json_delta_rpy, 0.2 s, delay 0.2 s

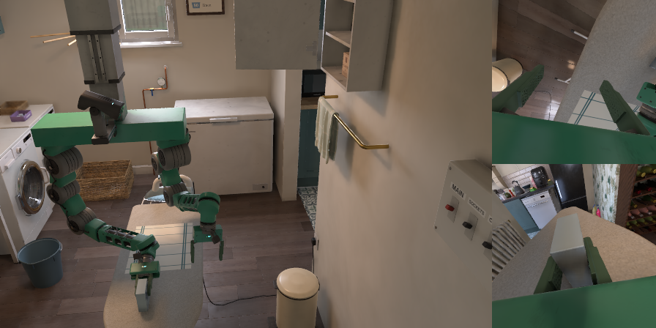R 449 109 931, 98 1 -21, 1 -100 0, 34. L 315 355 973, 13 -9 -99, 14 -98 11, 104. Base. Camera 1606 408 2047, -89 8 -45, 10 100 -2

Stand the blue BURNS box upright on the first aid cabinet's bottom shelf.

{"right": {"position": {"x": 0.2, "y": 0.0, "z": 21.0}, "grip": 0.25}}
